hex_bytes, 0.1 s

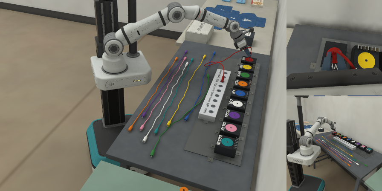R 670 900 1679, 60 80 -9, -15 0 -99, 12. Base. Camera 994, 0 59 81, 100 0 0

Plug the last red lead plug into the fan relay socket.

7E17F7836800800800FED800800800
